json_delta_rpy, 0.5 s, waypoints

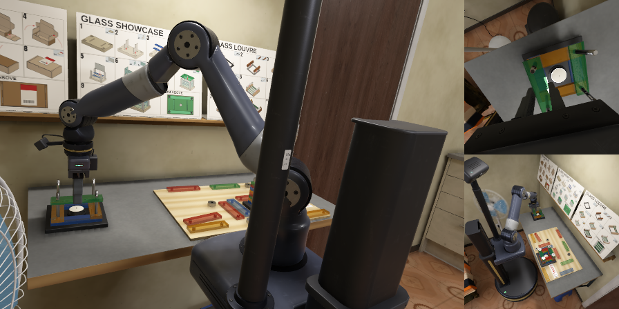R 423 385 88, 1 1 -100, 100 -8 1, 29. Base. Camera -428 488 463, 80 -54 -26, -52 -84 14

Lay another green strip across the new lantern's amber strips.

{"arm": {"position": {"x": 0.4, "y": 0.6, "z": -39.8}, "rotation": {"roll": -0.1, "pitch": 0.0, "yaw": 0.0}, "grip": 0.40}, "base": {"forward": 0.1, "left": 0.0, "turn_left": 0.0}}
